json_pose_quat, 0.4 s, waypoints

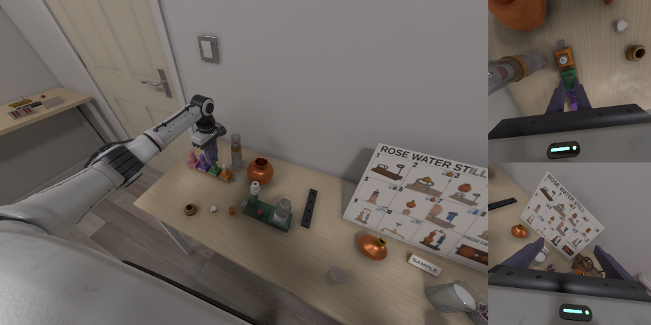R 336 -514 1056, 83 1 -55, 28 -87 41, 128. L 585 330 828, 0 0 -100, -98 21 0, 22. Base. Head 20 46. Camera 146 27 1342, 66 23 -72, 33 -94 0
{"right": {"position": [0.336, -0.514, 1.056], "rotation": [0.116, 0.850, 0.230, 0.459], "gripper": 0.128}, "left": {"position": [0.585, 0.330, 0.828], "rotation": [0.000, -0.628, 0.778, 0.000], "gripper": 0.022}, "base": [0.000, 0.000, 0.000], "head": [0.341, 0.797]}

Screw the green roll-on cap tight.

{"left": {"rotation": [0.001, -0.342, 0.940, 0.000], "gripper": 0.012}}
